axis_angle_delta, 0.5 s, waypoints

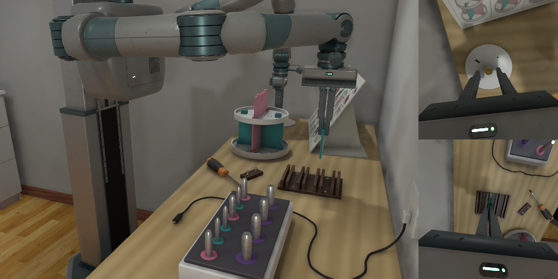R 722 -12 175, 0 0 -100, -99 -13 0, 4. L 415 586 50, 0 0 -100, 14 -99 0, 48. Base. Camera 877 -943 456, -45 83 -32, 88 47 -1

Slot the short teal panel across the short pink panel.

right position: -3.6 3.3 10.2; rotation: 0.00 0.00 1.00 13.4; gripper: 0.0
left position: 0.0 0.0 0.0; rotation: 0.95 -0.30 -0.08 0.2
base: 0.1 0.0 0.0
